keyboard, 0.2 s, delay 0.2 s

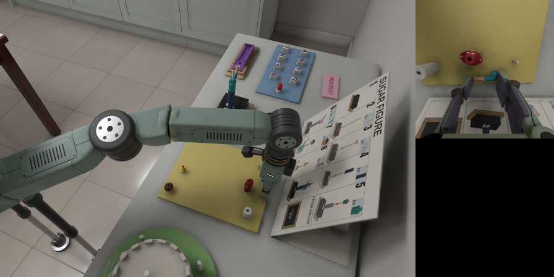R 155 732 398, 0 100 0, 39 0 92, 48. Base. Camera 758, -1 79 61, 100 2 0

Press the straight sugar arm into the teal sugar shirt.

> a9 r30 w15 k2 e9 l9 x9
